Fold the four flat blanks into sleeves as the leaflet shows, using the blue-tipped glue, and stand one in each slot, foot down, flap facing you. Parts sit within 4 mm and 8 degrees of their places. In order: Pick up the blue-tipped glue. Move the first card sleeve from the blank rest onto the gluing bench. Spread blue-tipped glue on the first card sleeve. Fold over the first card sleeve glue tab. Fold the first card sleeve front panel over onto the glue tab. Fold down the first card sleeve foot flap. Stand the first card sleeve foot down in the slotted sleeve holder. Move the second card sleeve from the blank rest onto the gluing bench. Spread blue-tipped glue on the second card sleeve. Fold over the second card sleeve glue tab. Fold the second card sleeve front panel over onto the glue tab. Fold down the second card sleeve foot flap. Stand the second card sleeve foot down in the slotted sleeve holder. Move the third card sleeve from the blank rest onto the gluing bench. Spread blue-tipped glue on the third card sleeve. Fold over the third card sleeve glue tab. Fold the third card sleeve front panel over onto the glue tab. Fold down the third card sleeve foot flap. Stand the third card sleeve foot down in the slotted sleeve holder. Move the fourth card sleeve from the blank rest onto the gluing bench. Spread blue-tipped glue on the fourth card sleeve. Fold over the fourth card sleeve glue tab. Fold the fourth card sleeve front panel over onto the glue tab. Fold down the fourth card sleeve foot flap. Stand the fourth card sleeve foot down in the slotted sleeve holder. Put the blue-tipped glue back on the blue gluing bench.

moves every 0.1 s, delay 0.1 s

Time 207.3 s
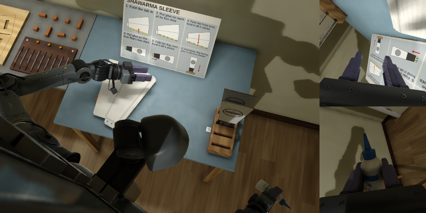C569 R604793279571554545477578442039e583725182 L483795405589544512465546582046e366729357

L481522508456483506500
L481521507456482507500
L486515505466486506500
L494507502484493503500
hold
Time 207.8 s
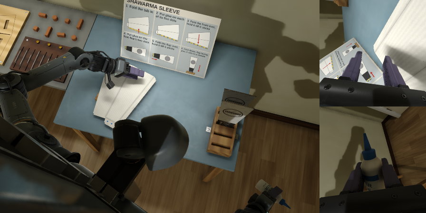C569 R604793279571554545477578442039e583725182 L474807409581558498443581513046e371732359

hold
hold
B499503499
B498510495
B496521490
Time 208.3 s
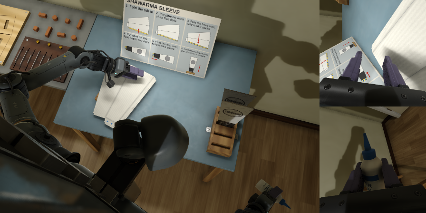C569 R604793279571554545477578443039e583725182 L473807409581558497442581509046e371732359

B493532485
L496499502 B491542480
B490550476
B489556473
B488561471
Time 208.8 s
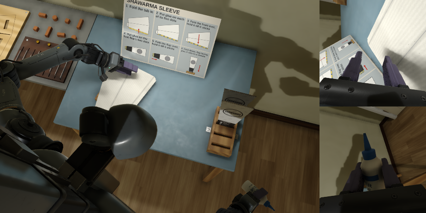C569 R588793278574554540473578444039e561725183 L465807415581558492443581513046e360732373

B487564470
B487564470
B488562471
B489558472
B490552474
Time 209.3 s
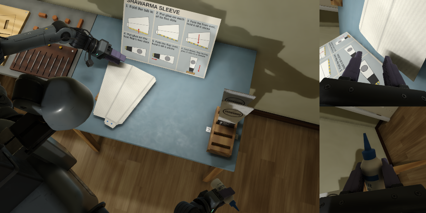C569 R557793279578554531467578448039e520725187 L452807429579559483444581520046e343732399

B491545478
B493537483
B494528487
B496517492
hold
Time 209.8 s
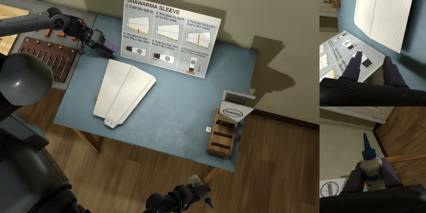C569 R537793282580554525463578451039e492725193 L443807441578559477446581524046e332732419

hold
hold
hold
hold
hold
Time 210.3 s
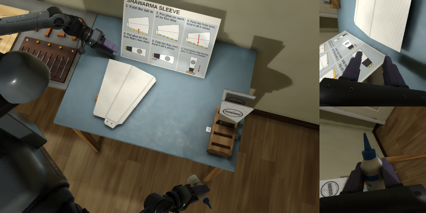C569 R537793281580554525463578451039e492725193 L444807440578558476446581524046e332732419

hold
hold
hold
L500509499
L500519498
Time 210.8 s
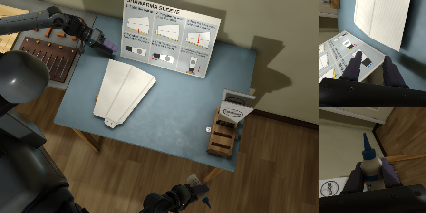C569 R537793281580554525462578451039e492725193 L444807440578558477446581524046e332732419

L499522497
L499520498
L498514497
L498507495
L498502495
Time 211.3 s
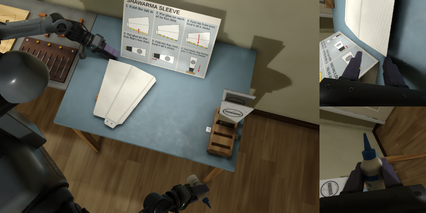C569 R537793281580554525463578450039e492725193 L443817439578558476447581524046e335737417

L499499496
L499494498499500498500
L500490500498500495500
L500488500497500491500
L499487500496500488500
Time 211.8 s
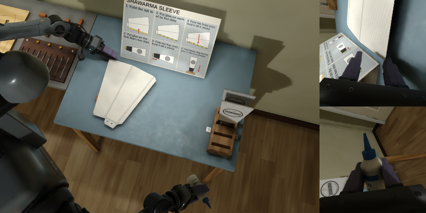C569 R537793281580554525463578451039e492725193 L443814437581554475451584522046e332737416

L498487500495500485500
L499487500494501483500
L499487501494501482500
L499487501495500483500
L498493500497500490500
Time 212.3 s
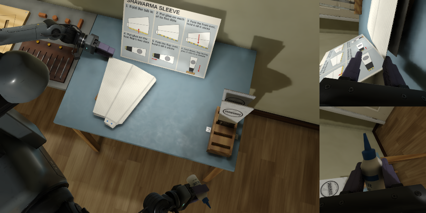C569 R537793281580554525463578450039e492725193 L442807438592525471478597514046e330742412

hold
hold
hold
L500500500500500500460
L500500500500500500460
L500500500500500500460
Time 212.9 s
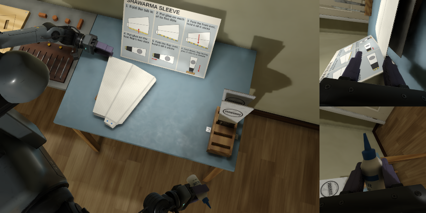C569 R537793281580554525463578450039e492725193 L441806437593519470484598512046e331743411

hold
hold
L500500500500500500468
hold
hold
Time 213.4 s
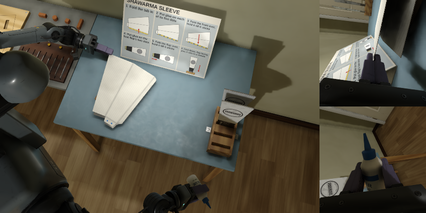C569 R537793281580554525463578450039e492725193 L441806437593519470484598512001e331743411

hold
hold
L506495489498498498500
L513492476497496496500
L518495465498495497500e488509487
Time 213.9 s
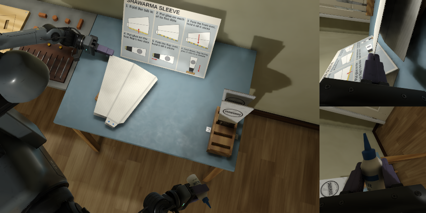C569 R537793282580554525463578451039e492725193 L443804434594517472486598510000e330744410

L522498460500494499500e490510487
L524498459500493500500e493513485
L524499458500493500500e497515484
L524499458500493500500
L524499458500494500500
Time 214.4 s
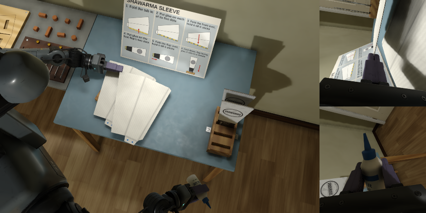C569 R537793281580554525462578450039e492725193 L457803410598515484486599507000e325752401

L524499458500494500500
L524500458500493500500
L525500455500493500500
L526501454500494500500e516523474
L527503459501495502500e520521477
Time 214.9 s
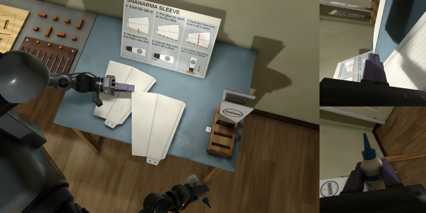C569 R537793281580554525462578450039e492725193 L469803388599515496485599506000e329763390

L527506466501496504500e523519479
L527511472502498508500
L525514478503500510500
L515510487502500507500
L505503497
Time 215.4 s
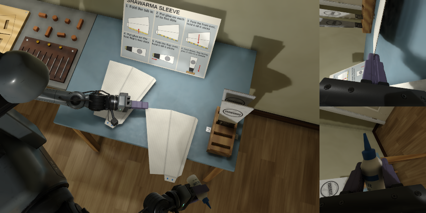C569 R537793281580554525463578450039e492725193 L484808372596527501473596509000e343773379

L499501500
hold
hold
L500500500500500500540
hold
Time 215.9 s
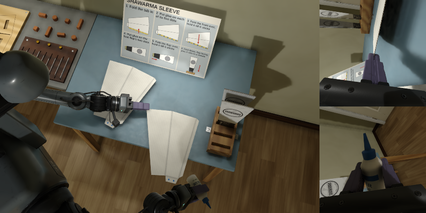C569 R537793281580554525463578450039e492725193 L484809372596528501472596509000e343773379

hold
hold
hold
hold
L501501500500500501500
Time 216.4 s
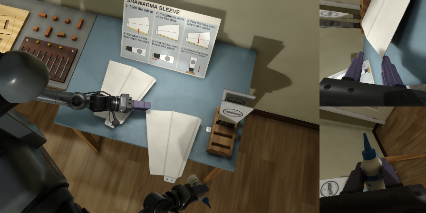C569 R537793281580554525463578450039e492725193 L484809372596528501472596509040e343773379

L501505501500500506500
L501510501499500513500
L501513501499499517500
L500513501499499517500
L497511500499499515500
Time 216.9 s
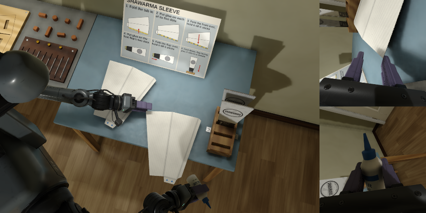C569 R537793281580554525463578450039e492725193 L484814372587549502451587507040e347772381

L493507500499499511500
L487501499500500506500
L483495497
L485482490500500501500e487496505
L491470484e493497504
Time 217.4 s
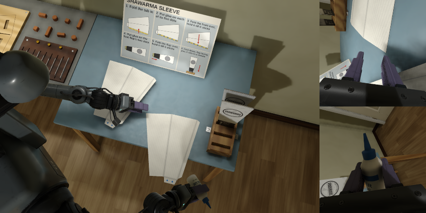C569 R536793281580554525462578450039e492725193 L477812370581559502442581506040e344771383

L497478489
L500493496
hold
hold
hold
B499496503
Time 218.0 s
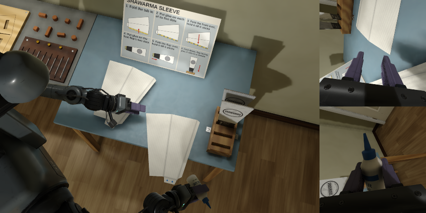C569 R537793281580554525463578450039e492725193 L476806367581559502441581506040e343771384

B498490508
B497483514
B497477519
B496470524
B494464530
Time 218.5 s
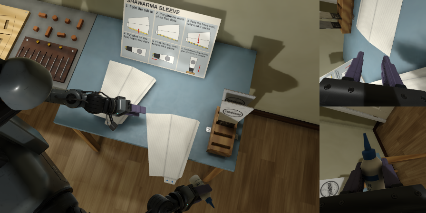C569 R541793281579554529465578449039e503725190 L477806364581559506441581504040e343771372

B493458535
B493453539
B493447542
B492443546
B492439550
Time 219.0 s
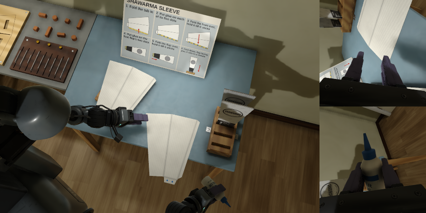C569 R556793282574554540473578444039e532725186 L480806354579559518441581495040e347771341

B492437552
B491434554
B491432556
B491430557
B491430558
